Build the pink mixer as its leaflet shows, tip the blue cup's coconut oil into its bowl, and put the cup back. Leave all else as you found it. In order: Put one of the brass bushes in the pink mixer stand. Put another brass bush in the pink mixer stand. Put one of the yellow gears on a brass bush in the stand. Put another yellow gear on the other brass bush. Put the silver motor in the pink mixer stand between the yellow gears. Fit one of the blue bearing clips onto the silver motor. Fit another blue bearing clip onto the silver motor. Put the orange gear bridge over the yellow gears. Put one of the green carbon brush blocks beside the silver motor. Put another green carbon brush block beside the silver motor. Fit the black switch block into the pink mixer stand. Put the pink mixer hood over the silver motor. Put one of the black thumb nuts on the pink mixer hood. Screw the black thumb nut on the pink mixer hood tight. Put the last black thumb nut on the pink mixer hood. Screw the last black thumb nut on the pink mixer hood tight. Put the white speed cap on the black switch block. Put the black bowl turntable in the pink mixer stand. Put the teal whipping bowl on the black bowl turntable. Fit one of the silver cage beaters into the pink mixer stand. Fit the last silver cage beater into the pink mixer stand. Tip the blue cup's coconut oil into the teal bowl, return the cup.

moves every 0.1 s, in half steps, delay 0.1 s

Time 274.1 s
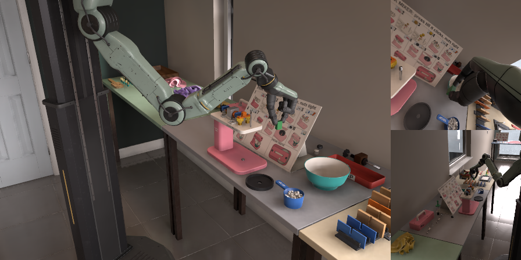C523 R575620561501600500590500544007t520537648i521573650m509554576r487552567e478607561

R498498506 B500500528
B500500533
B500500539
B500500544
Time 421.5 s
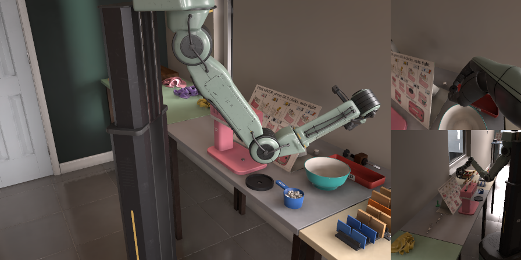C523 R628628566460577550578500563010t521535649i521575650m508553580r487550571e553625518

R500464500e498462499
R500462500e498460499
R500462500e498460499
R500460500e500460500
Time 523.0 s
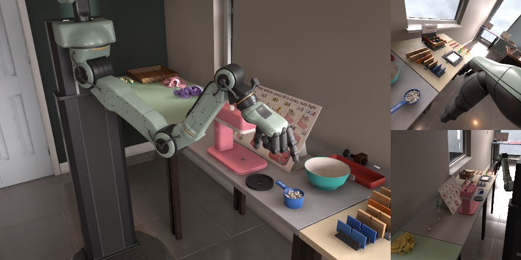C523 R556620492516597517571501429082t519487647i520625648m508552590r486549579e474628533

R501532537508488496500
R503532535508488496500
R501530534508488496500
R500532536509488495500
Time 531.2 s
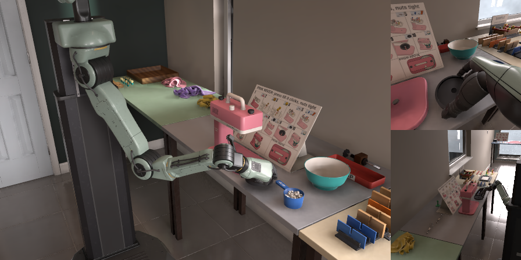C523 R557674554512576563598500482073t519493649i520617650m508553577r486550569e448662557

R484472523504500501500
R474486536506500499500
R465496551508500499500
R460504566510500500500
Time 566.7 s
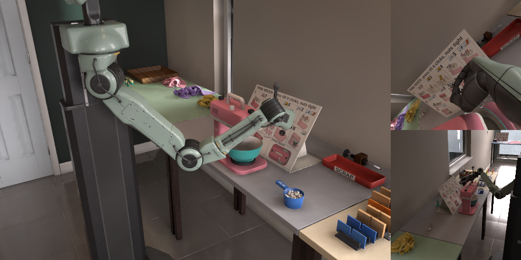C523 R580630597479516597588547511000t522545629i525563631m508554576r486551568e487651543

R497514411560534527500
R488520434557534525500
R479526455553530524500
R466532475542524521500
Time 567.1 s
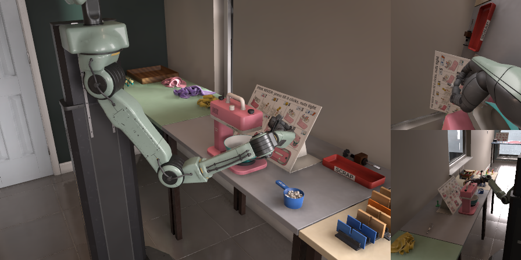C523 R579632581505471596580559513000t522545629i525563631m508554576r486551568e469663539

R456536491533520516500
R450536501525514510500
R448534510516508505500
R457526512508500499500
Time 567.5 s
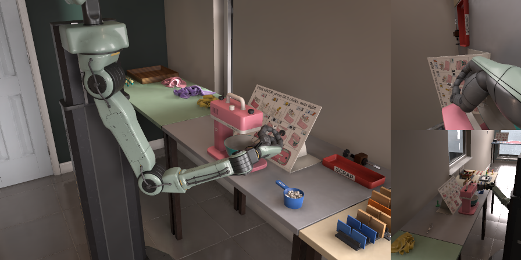C523 R569639579520454587576563516000t522545629i525563631m508554576r486551568e450671543

R468516511502492491500
R477508510497484478500
R477504510495476468500
R481502508496478466500
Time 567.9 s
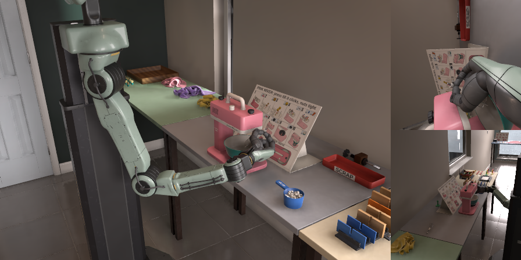C523 R562642582503453588582552525000t522546628i525563631m508554576r486551568e450672543

R486500504495484471500
R490500503497490485500
R497500500499496494500
hold
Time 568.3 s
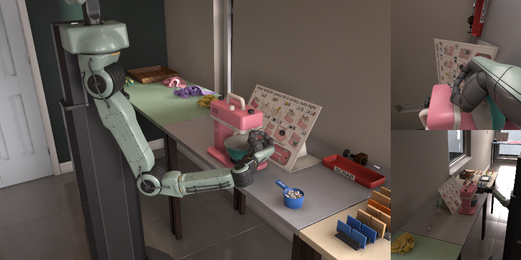C523 R559642583490455589586540530000t522546628i525563631m508554576r486551568e453670542

R500500500
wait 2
R499500502t502506498i502492495
R498500503
hold
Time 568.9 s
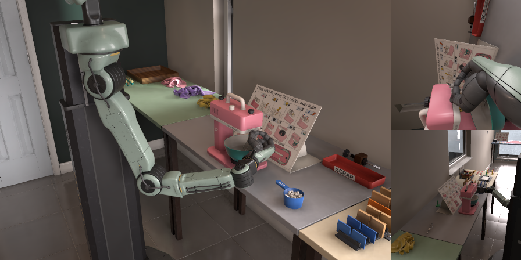C523 R559642583489455589586540530000t523546629i526563631m508554576r486551568e453670542

hold
Rt501503499i501494496m500500501
Ri500495497m500499503r500499502
R496502502496494492500
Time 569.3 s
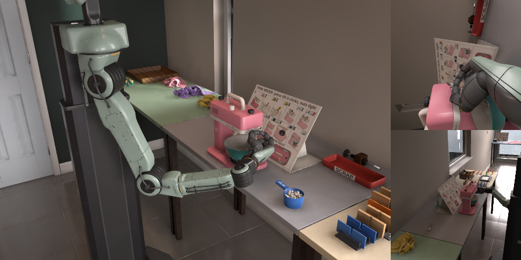C523 R559642583490455589586540530000t523545629i526563631m508554577r486551568e453670542

R491504508492486475500m500499504r500499503
R489506507492480465500
R489512501493480464500
R487516497496484463500
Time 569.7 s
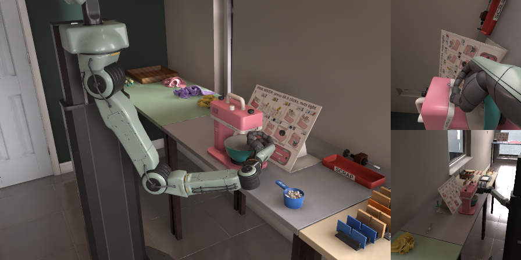C523 R556644584469465588589522540000t523545629i525563632m508553581r486550571e461667540

R488516496497486465500
R488514496498488468500i501494496
R490512497496490469500t501505498m500501499
R490512497498490470500i502493495m500501498r500500499
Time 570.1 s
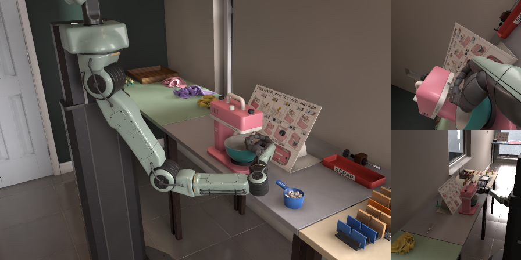C523 R552648583454477585588500548000t523545629i525563632m508553580r486550571e468664538

R490508497500492472500t501506497i502492495m500501497r500501498
R490506500500494472500
R489504504498494470500m500500498r500501498
R491500508496496473500
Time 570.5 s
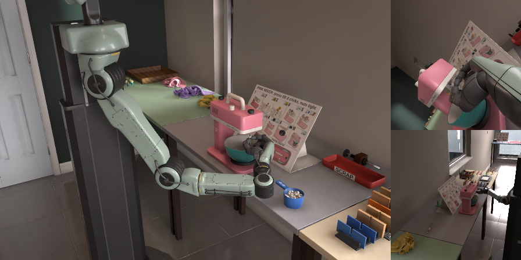C523 R550650583445488583583480552000t524545629i526563631m508554577r486551569e472661538

R494498511492498478500
R497498513490498484500
R502500514488498493500
R503500515487498500500
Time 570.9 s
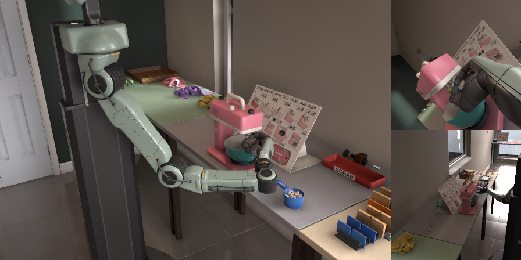C523 R549650586443501582579475555000t524545629i526563631m508554577r486551568e474660538

R505500517488498503500
R506500515488500503500
R506498515488500503500
R505498517488498503500
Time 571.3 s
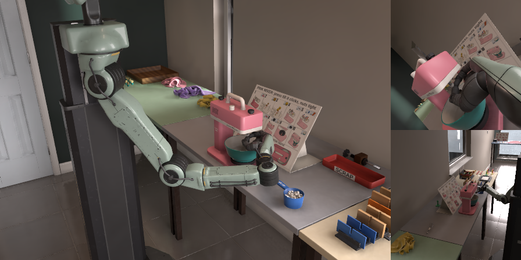C523 R550651589442507581579482558000t524545629i526563631m508554577r486551568e475659539

R505500517486498504500
R505500517486498504500
R505500517489498504500
R505500517489498504500
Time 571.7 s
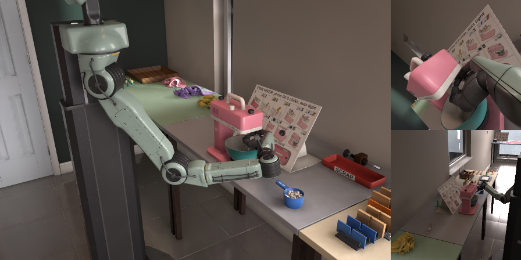C523 R551651593440513579579490561000t524545629i526563631m508554577r486551568e477658541

R506500515488498503500
R506498515489496501500
R503498515492496501500
R502500517492494501500
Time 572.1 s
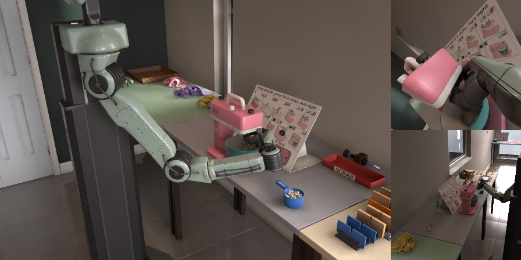C523 R552651597438518576577497564000t524545629i526563631m508554577r486551568e480656542

R502498520489494501500
R503498518490494500500
R500498516491494498500
R500498510494496498500
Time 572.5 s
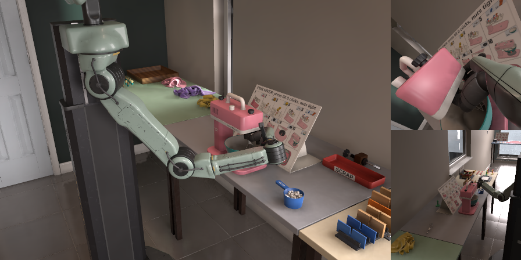C523 R552651600434523572574502567000t524545629i526563631m508554577r486551568e483654544

hold
R500500500
hold
hold
R500500500502498501500
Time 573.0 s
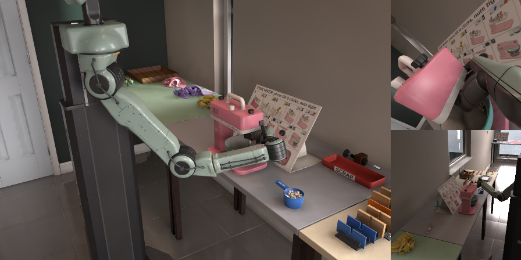C523 R552651601434524571573502568000t524545629i526563631m508554577r486551568e484654544

R500498500505498504500
R499496502507498508500
R498496503508496509500
R496496505508496509500
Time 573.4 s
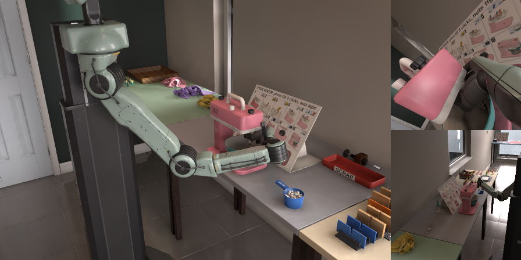C523 R552650601431518570572502570000t523544629i526563631m508554577r486551568e485653544

R495496506508496509500
R493494505510496510500
R493492505510496510500
R495494503508498506500
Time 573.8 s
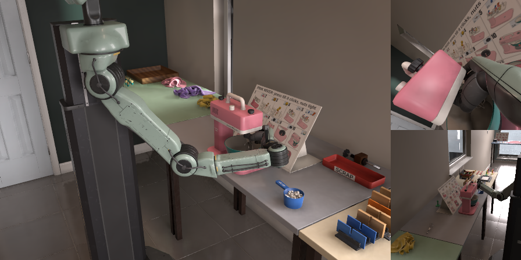C523 R551649602428507569569503572000t523545629i526563631m508554577r486551568e485652545

hold
hold
R497494500503498505500
R499492502510496510500
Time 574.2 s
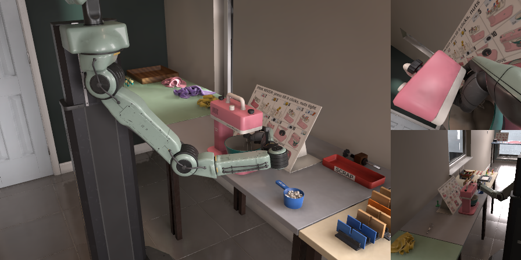C523 R550649602427503569569503573000t522545629i526563631m508554577r486551568e485652545

R499490502510496510500
R497490500506498505500
R498488499505500504500
R497488498505500504500
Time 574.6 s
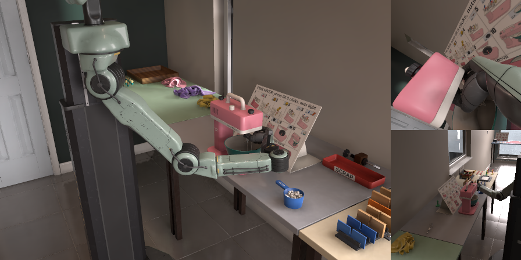C523 R551648603426494567567503574000t520545629i526563632m508554577r486551568e486652545

hold
Rt504507497i501492495m500501499r500500499
hold
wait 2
R497490500
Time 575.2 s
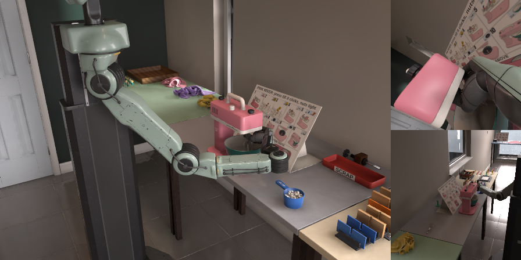C523 R551648602426493567567503574000t519545629i525564632m508555576r486551567e486652545

R497488500502500501500
hold
hold
hold
R498490499
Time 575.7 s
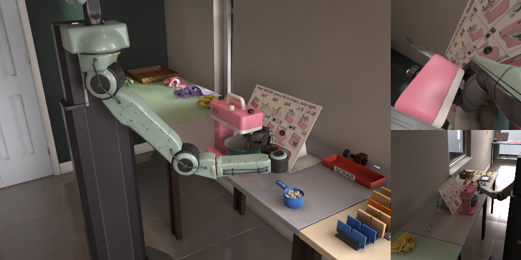C523 R551647602426492567567503574000t518545629i525564632m508555576r486551567e486652545

R498488499
hold
hold
hold
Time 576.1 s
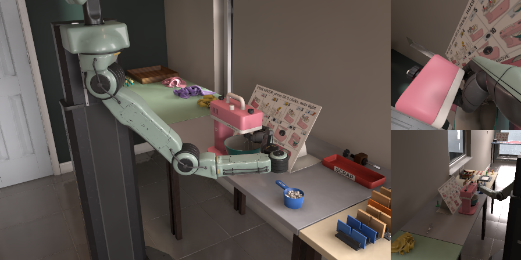C523 R551647603426492567567503574000t517545629i525564633m508555576r486551567e486652546

R497500498490504487500
R497508495481506479500
R492508494486502486500
R488504493495500493500
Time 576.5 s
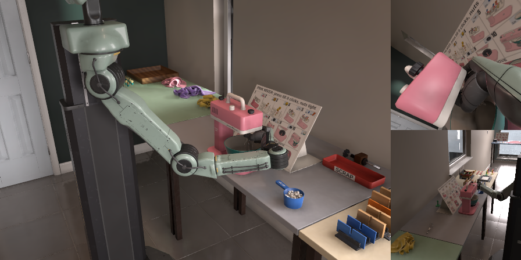C523 R550648602428505569569503572000t521546629i525564632m508555576r486551567e485652545

Rt502506496
hold
hold
R496502499502500501500
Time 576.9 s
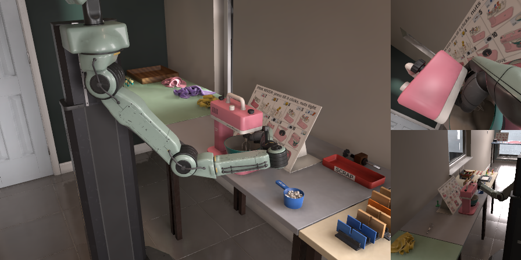C523 R550648601428506569569503572000t522545629i525564632m508555576r486551567e485653545

hold
hold
R496500499505498507500t500507496
R496498499510496510500
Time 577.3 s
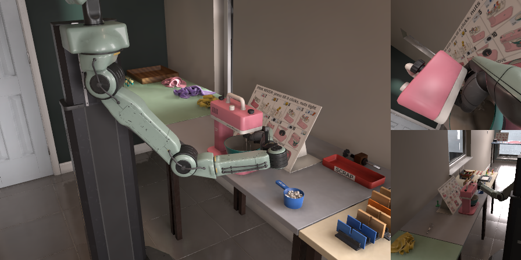C523 R550648602428502569569503572000t521545629i525564632m508555576r486551567e485653545

R496494499508496509500
R496494499507498508500
R497492498506498505500
R495492496
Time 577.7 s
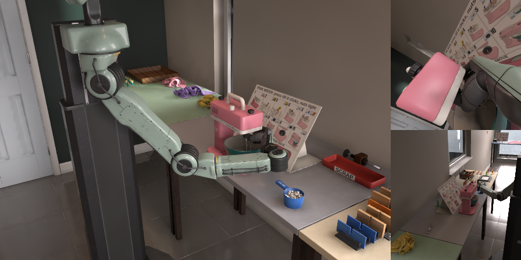C523 R550647602426494567567503574000t520546628i525564632m508555576r486551567e486652545

R495496496502500501500t501505497
hold
hold
R495500496498500496500
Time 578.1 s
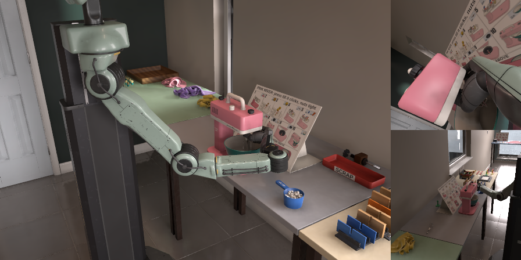C523 R550647602426493567567503574000t520546628i525564632m508555576r486551567e486652545

R495504496495500493500t500504498i501493496
Rt500501500i500498499
Rt499500500i500501500
Rt500499500
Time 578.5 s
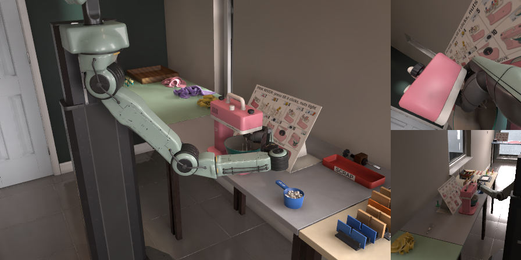C523 R550647601426497568567503574000t520546629i525565632m508555576r486551567e486652545

Ri500501500
Rt500498500
Rt500496500i500503500
Rt500493500i499508499m500499504r500499503
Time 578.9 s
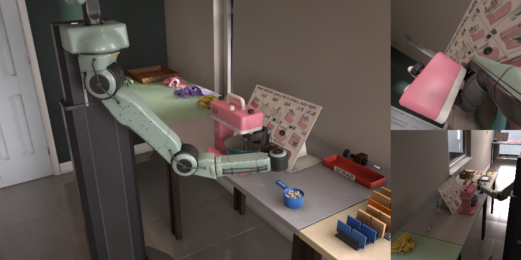C523 R550647601426497567567503574000t520544628i525567632m508555576r486551567e486652545

Rt501490501i498512498m500498508r500499506
Rt502494500i499508498m500498509r500499507
Ri500503499m500499508r500499507
Rt501501500i500499500m500500506r500499506
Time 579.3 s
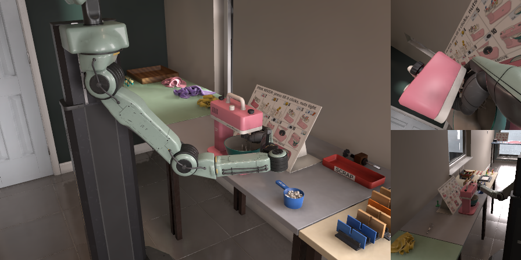C523 R549648601426497567567503574010t522536629i524577630m508552587r487550576e485652545

Rr500499504
Rr500499503
hold
hold
R512500489
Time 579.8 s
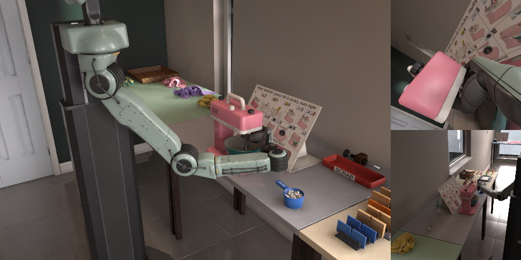C523 R549648601426497567567503574009t522536629i523577631m508552589r487548580e485652545

R525500479
R530500472
R530502472
R528500474
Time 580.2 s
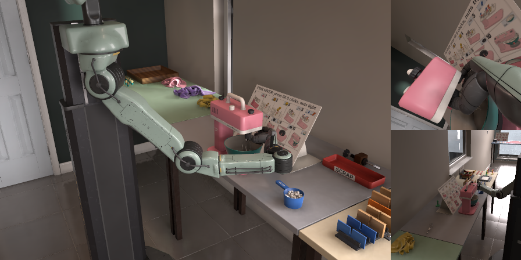C523 R555648597426497567567503574009t522536629i523577631m508552589r487548580e492646542

R527500473
R528500471498502499500
R526500467501504498500
R513500462503508500500
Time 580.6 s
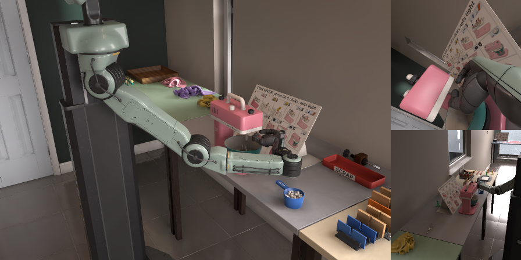C523 R561648590427497568568503573009t522536629i523577631m508552589r487548580e499638539

R494498459504512501500
R476494463506514499500
R464490469506514499500
R460488470507512501500
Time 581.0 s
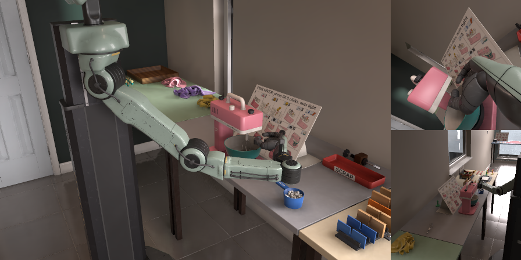C523 R559647582433495574575500567009t522536629i523577631m508552589r487548580e488648535

R450486470506512502500
R441484468506512502500
R435482469506512499500
R430480470507512501500
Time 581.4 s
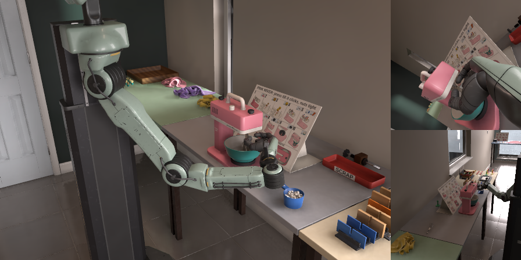C523 R548644576441492581581498559009t522536629i523577631m508552589r487548580e472661534

R421476471509512502500
R419476479
R424474496503494500500
R430476511500484500500
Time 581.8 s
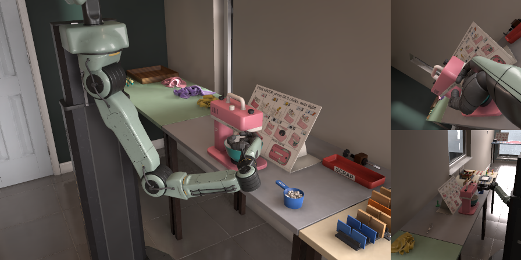C523 R531638570447489584585497553009t522536629i523577631m508552589r487548580e456669536

R431476519496476502500
R438480517494478501500
R447482509496486499500
R466488504
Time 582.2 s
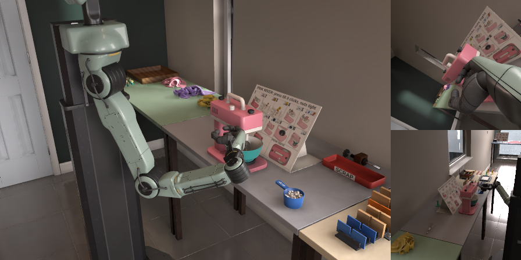C523 R516634573437492577577499564009t522536629i523577631m508552589r487548580e451671537

R486496502
R497500500502498501500
hold
R502500501500498500500
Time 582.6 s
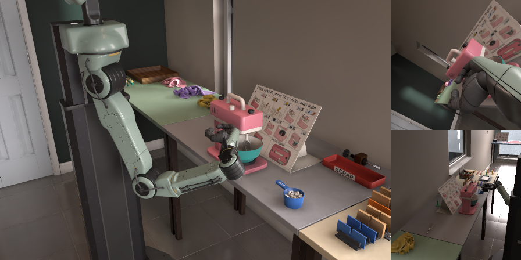C523 R513633574435491576576499565009t522536629i523577631m508552589r487548580e450671538

B497500500
B490500500
B480500500
R498498503 B471500500
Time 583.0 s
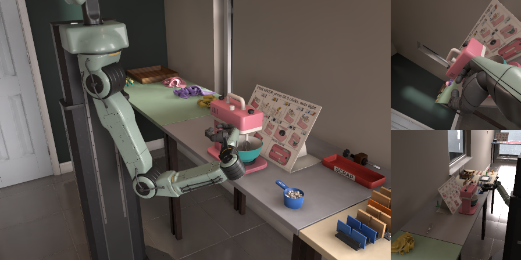C523 R512633576435491575576499565009t522536629i523577631m508552589r487548580e449671542

B463500500
B455500500
B449500500
B445500500
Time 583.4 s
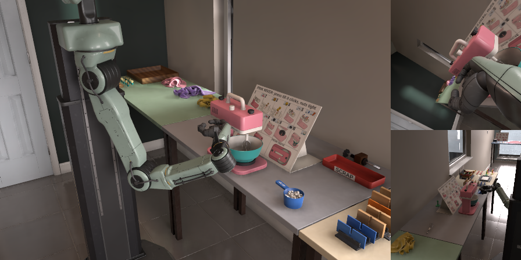C523 R503633591435491575576499565009t522536629i523577631m508552589r487548580e439671558

B443500500
B442500500
B442500500
B445500500
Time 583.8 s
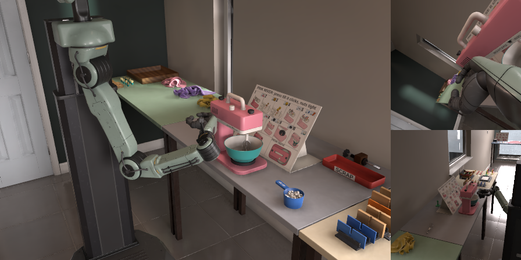C523 R490633614435492575576499566009t522536629i523577631m508552589r487548580e427671581

B450500500
B456500500
B462500500
B471500500
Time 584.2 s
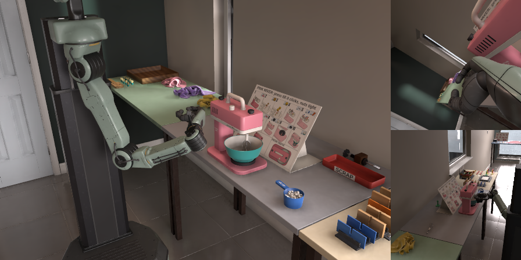C523 R480633633435492575576499566009t522536629i523577631m508552589r487548580e417671598

B480500500
B490500500
hold
hold
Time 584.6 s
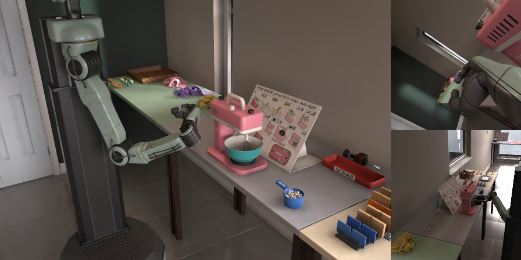C523 R476633640435492575576499565009t522536629i523577631m508552589r487548580e414671603

hold
hold
hold
hold
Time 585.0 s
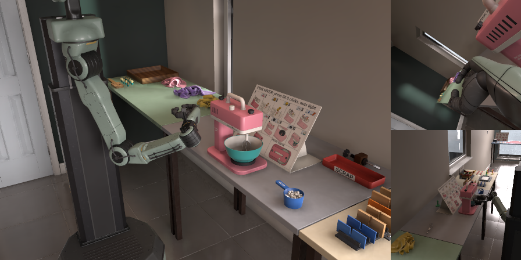C523 R476633639435492575576499565009t522536629i523577631m508552589r487548580e414671603

R502502501t500499500
R512506514496502499500
R523512529490504500500
R531516545482504496500
